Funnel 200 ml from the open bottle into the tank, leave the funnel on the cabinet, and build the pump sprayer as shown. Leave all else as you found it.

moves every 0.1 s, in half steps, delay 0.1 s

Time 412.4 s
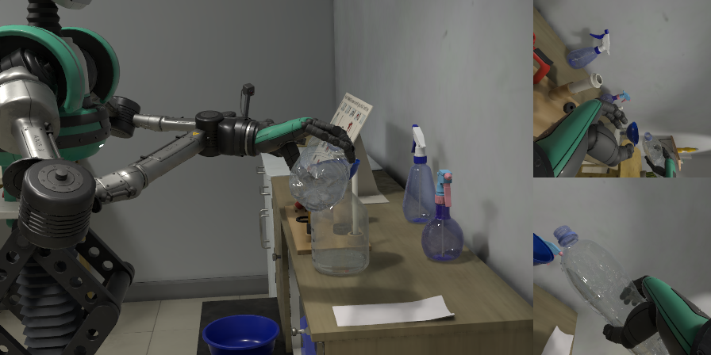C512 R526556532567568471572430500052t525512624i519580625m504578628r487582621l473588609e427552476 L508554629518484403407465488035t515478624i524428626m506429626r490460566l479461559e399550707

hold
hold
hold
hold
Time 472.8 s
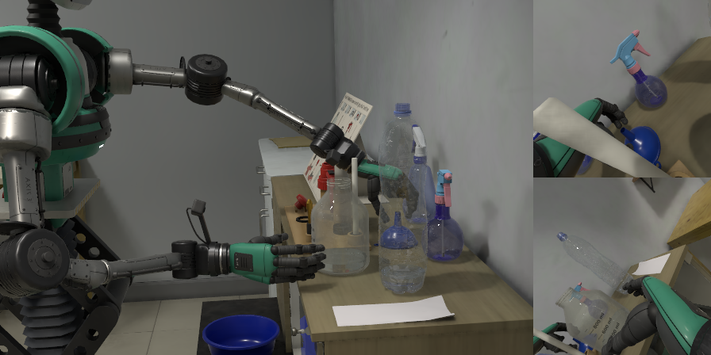C512 R511599566584500554554501416096t515488623i521606624m504606625r488607621l472605602e406581500 L566600615525597495405525520035t514478624i524428626m507428626r490459563l478460557e463525658

hold
Lr500500501l500500502
Ll500500501
hold
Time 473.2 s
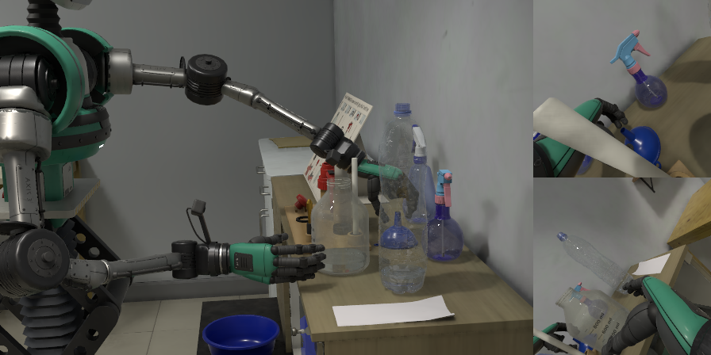C512 R511599566584500554554501416096t515488623i521606624m504606625r488607621l472605602e406581500 L566600615525597495405525520036t514479624i524428626m507428626r490460566l479461559e463525658

hold
Rt500499499i500501499
Rt500493497i500508496m500505498r500502499
Rt500485492i500517490m500513493r500508495l499504497
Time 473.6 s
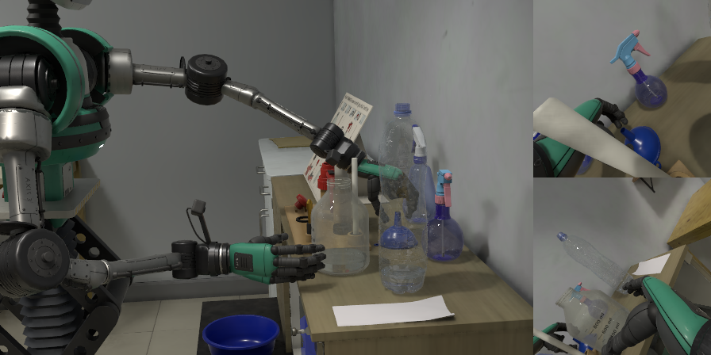C512 R511599566584500554554501416096t515488623i521606624m504606625r488607621l472605602e406581500 L566600615525597495405525520036t514479624i524428626m507428626r490460566l478461559e463525658

Rt500479487i500517489m500516490r500517489l499509494
Rt498483487i500515488m500515488r500518487l498516486
Rt499490490i500510491m500510491r500512491l498518483
Rt500496495m500509493r500508493
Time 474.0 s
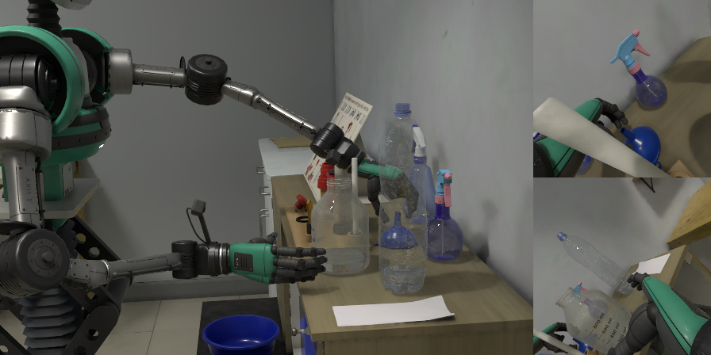C512 R511599566584500554554501416096t514466610i521625611m504623614r487624610l471614595e406581500 L566600615525597495405525520036t514479624i524428626m507428626r490460566l478461559e463525658

Rr500505496
Rt501499499r500504497
Rt500505505i500495505m500495505r500496504l501495506 L500488500
Rm500494505 L500468500e500474508
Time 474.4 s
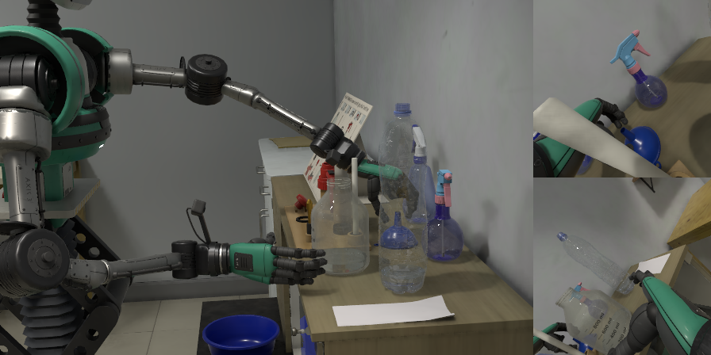C512 R511599566584500554554501416096t515464607i521629607m504630609r487630605l470623586e406581500 L566600615525597495405525520036t514479624i524428626m507428626r490460566l478461559e463525658

R510498506i500494505m500494505l501495505 L500446500e500460514
R529496517t500503503i500494505m500494504r500494504 L498432500e499454518
R547494526498500500500t500503502 L494428504500502500500t501504500i500495500m500496500e495450526
R557494530 L490426512502508502500t501508500i500491500m500492500e491450534
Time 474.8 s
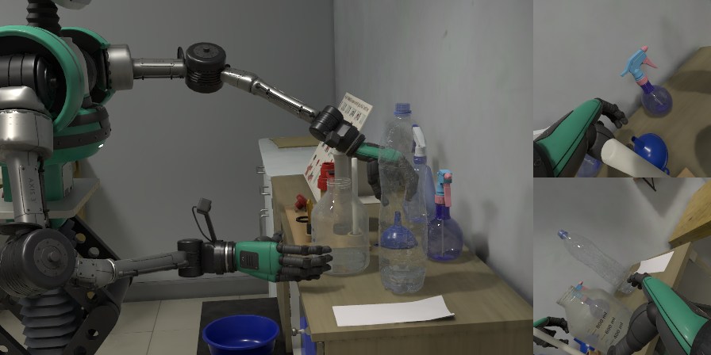C512 R515599568584500554555500416096t515470612i521622614m504622615r488623611l472615594e407582502 L566588614525597495405526520036t514479624i524428626m507428626r490460566l478461559e462518660

R557496532t500503502r500499501 L479428529504514506500
R551498532500498500500t501500500i500498501 L466430545506524510500t500505500
R543498527t500503502i500496501m500498501 L458432557506528514500
R539498525t500501500i500499500m499500500 L456428559507530516500
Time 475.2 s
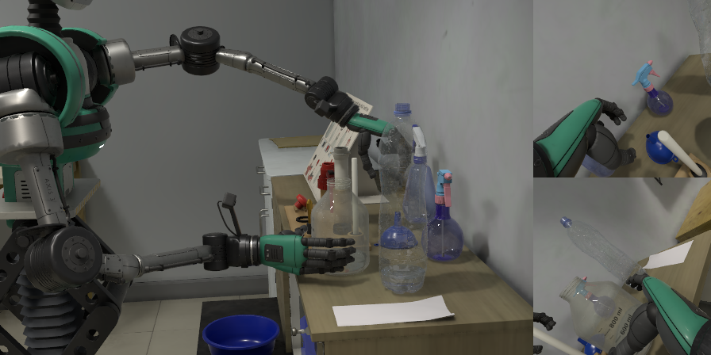C512 R526598575583500555555500417096t515472614i521619616m504620616r488621613l472615595e416584511 L561574621520598495407520532051t515486624i524420626m507420626r490460566l478461559e459508670

R529498519t500503501i500496502m500499500r500494505l500497502 L456428561509532516500
R516500509t500501501i501500501m500498502r500498502l500498502 L454436566509532518500
Rt500504503i501496503m500496503r500495504l500496503 L450452570507530518500
Rt500504503i500496503m500496503r500495503 L444472570506530514500e468498549
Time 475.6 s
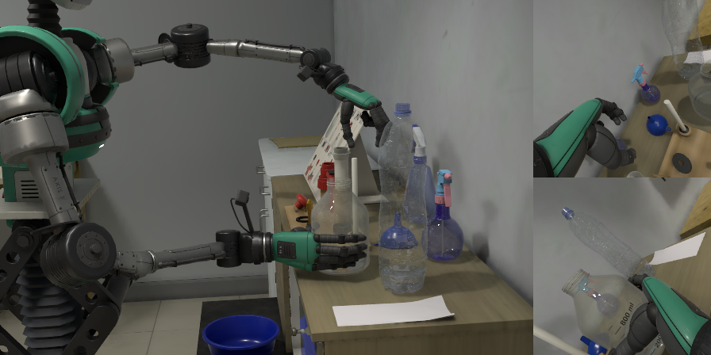C512 R531598579583500555555500417096t515475616i521617618m504619618r488618616l473611598e420584516 L551561634507600498415507552052t515486625i524420626m507420626r490460566l478461559e452505683

Rt500505503i500495503m500495504 L446490562506526510500
Rt500503501i500499500m501500500r500495503l499498501 L456500551504520508500
Rt500504501i500498500m500499499 L471506531502514506500
Rt500507502i500495502m500497500r500500499l500501500 L488504514
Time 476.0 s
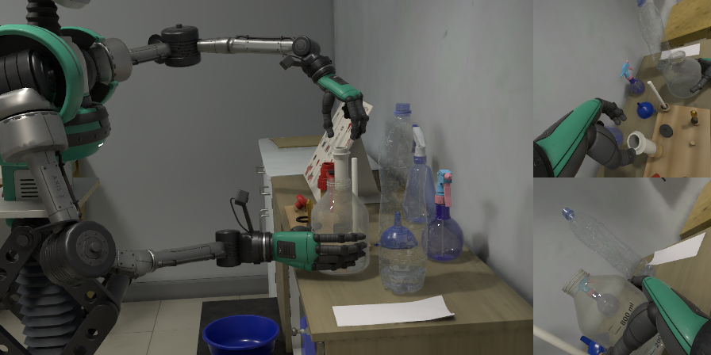C512 R531598579583500555555500417096t515480618i521612620m504615621r488612619l472609599e420583516 L540558645501600500424500565052t515486625i524420626m507420626r490460566l478461559e445506692

Rt500507503r500501499l500502499
Rt500499500i500502499m500501501
Rt500501500i500502499m500502499r500498501l500498502
Rt500507502i500499500m500501499
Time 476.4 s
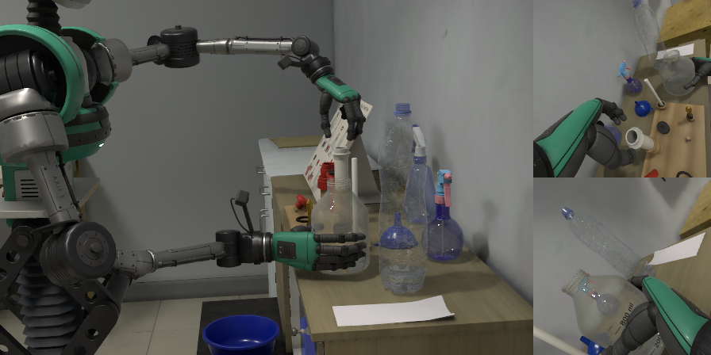C512 R531598578583500555555500417096t515483620i521611621m504613621r488613618l472610598e420583516 L539559646500600500425500567052t515486625i524420626m507420626r490460566l478461559e444506693

Rt500515504i500492503m500496501r500496502l500496503
hold
hold
Rt500513503m500498501r500498501l500498501 L500498500
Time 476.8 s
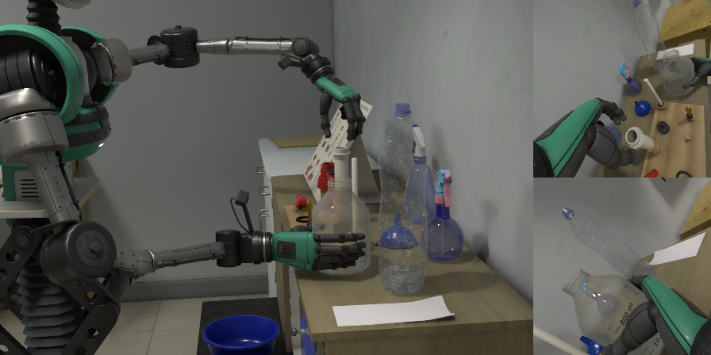C512 R531598579583500555555500417096t515486621i521610621m504611621r488610620l472607600e420583516 L539559646500600500425500567052t515486625i524420626m507420626r490460566l478461559e444506693

hold
Ri499493503r500497501l500497502
Ri499492503r500496501l500499500
Ri500491503m500498500
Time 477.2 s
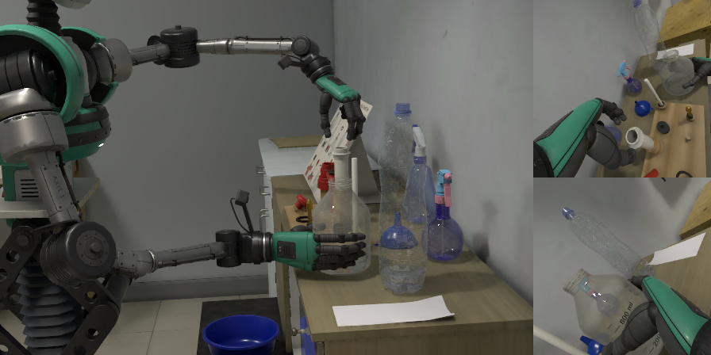C512 R531598579583500555555500417096t515488622i521611621m504611622r488610620l472607601e420583516 L539559646500600500425500567052t515486625i524420626m507420626r490460566l478461559e444506693

Rl500498501
hold
L500510500
Rt497512503r500498501 L502530502
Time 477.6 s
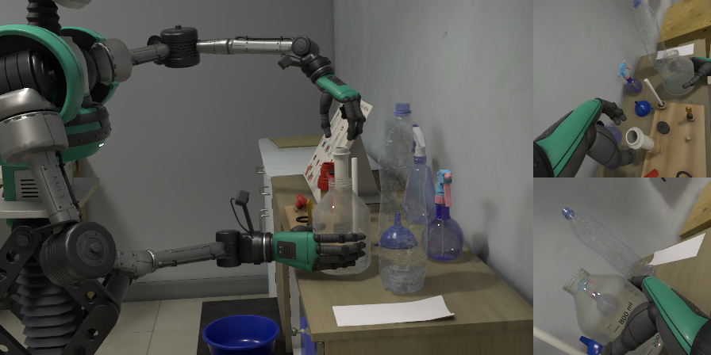C512 R531598578583500555555499417096t516487622i521610621m504610622r488609620l472607601e420583516 L539559646500600500425500567052t515486625i524420626m507420626r490460566l478461559e444506693

L504542502
L504540502
L500528500
L498514500
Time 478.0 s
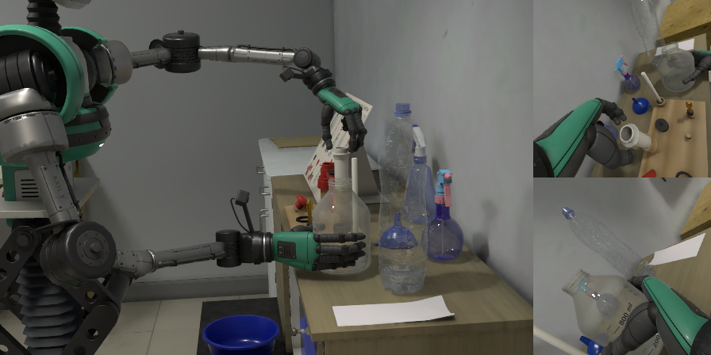C512 R531598578583500555555499417096t515486621i521609621m504610622r488609621l472606601e420583516 L540567647500600500425500567052t515486625i524420626m507420626r490460566l478461559e445509692

hold
hold
Lt500494500i500506500m499506500
hold
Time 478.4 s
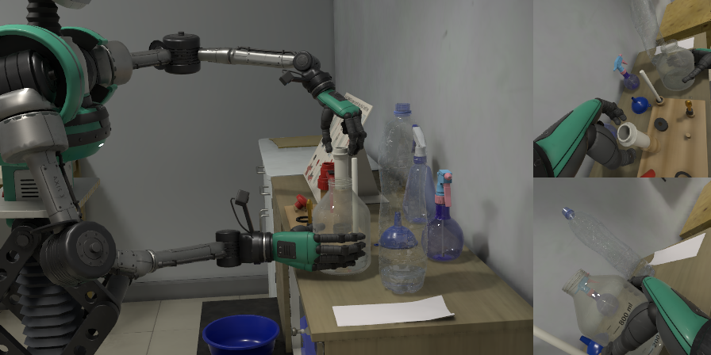C512 R531598578583500555555499417096t515486622i521610621m504610622r488609621l472606601e420583516 L540568646500600500425500567052t515486625i524420626m507420626r490460566l478461559e445510693

Lt500494500m500506500
Lt500495500i500506500m500506500
Lt500496500i500507500m500506500
Rt497513502i500494502m500499501r501497501 Lt500501500i500502500m500506500
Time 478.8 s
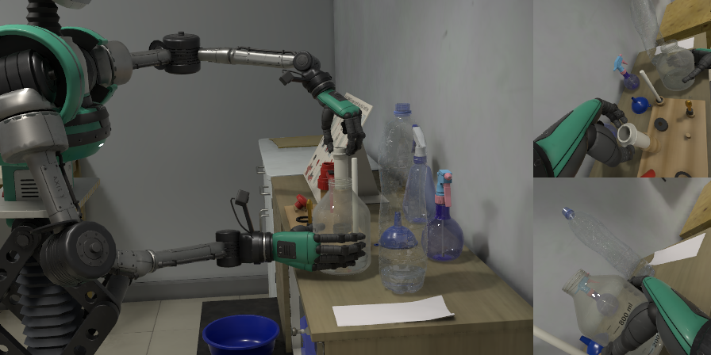C512 R531598578583500555555499417096t515486622i521610621m504610622r488609621l472606601e420583516 L540568646500600500425500567039t515480625i524426626m506428626r490460566l478461559e445510693

Lt500494499i499504499m500503499
Lt501491498r500500498l500500499
Lt501489498i499505499m500503498l500500498
Rt497511502i500492503m500498501l501499501 Lr500500497
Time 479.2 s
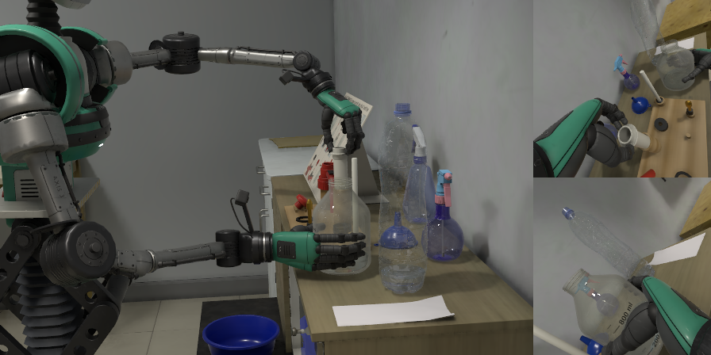C512 R531598578583500555555500417096t515487622i521610621m504610622r488609621l472607601e420583516 L540567647500600500425500567035t515479624i524429626m506430625r490460565l478461559e445510693

Lt500495499i500505499m500503499l501500498
Lm500503499
hold
L500490500t500495499
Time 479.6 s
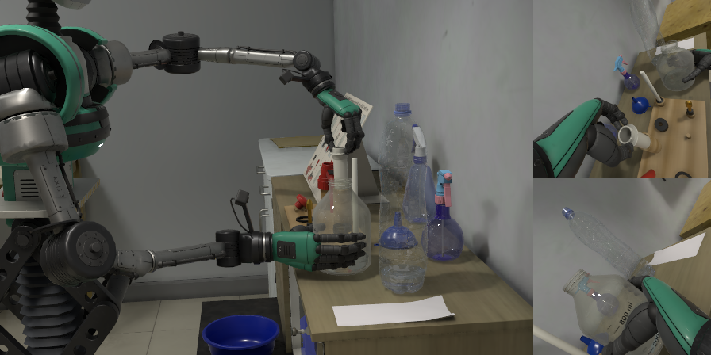C512 R531598579583500555555500417096t514487622i521611621m504610623r488610621l473607601e420583516 L540567646500600500425500567031t515477624i524431625m506432625r490460563l479461557e445510693

L500470500e498484500
L500446500t500494500r500499499e496472500
L500434498t500494499i500502499m500504499l500499499
L500430498t500492499i500503500m500505499r500499498l500499498
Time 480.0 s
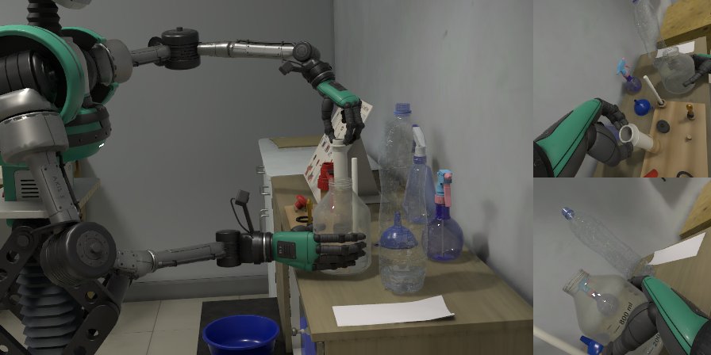C512 R531598578583500555555500417096t514487622i521611621m504610623r488610621l473607601e420584516 L540560647500600500425500567028t515475624i524433625m506431625r490459562l479461557e445507693

L500430500t501491498i499505499m500506498r500499498
L500428500t501490498m500507498r500499498l500500498
L498430496t501489498i499509498m500505499r500499498
L497434484t501488497l500499498e502472488
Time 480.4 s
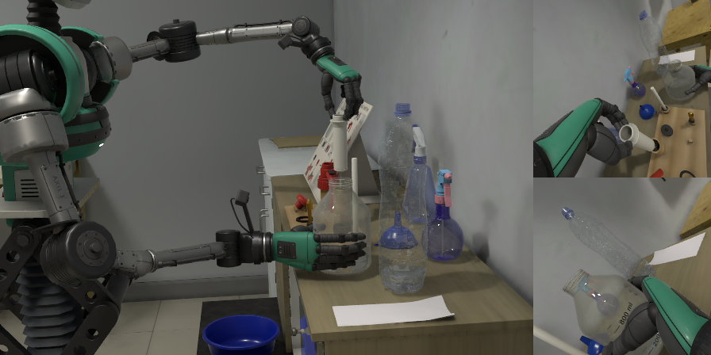C512 R531598578583500555555500417096t514487622i521611621m504610623r488610621l473607601e420583516 L540546646500600500425500567025t515474624i524432625m506435624r490458560l479460554e444502692

L493438468t502487497i499510498m500505499r499500498e503466484
Rt499510502i499490503r500496501l499498501 L488446442t502484496m500506498
L483452415t502483496i498511497m500507498r500500498l500500499
L479460397500500502500t503482495i498512497
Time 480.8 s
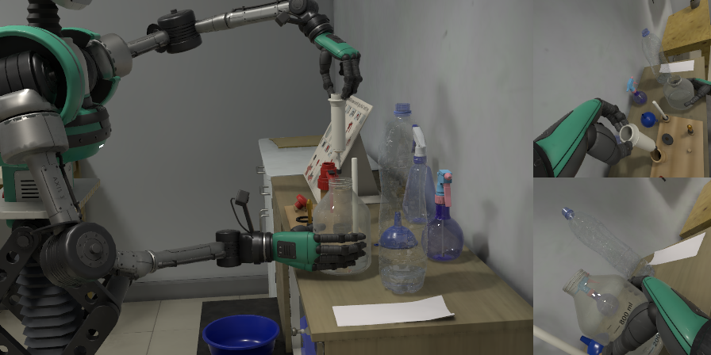C512 R531598578583500555555500417096t514487622i521611621m504610623r488610621l472606601e420584516 L538534638500600500425500567024t515473624i524433625m506436624r490458558l478459553e445496689

Ri500491503l499501499 L478462393e513466460
L478464393t503481495m499508498r500499499l500499499
L478464393
L480468391
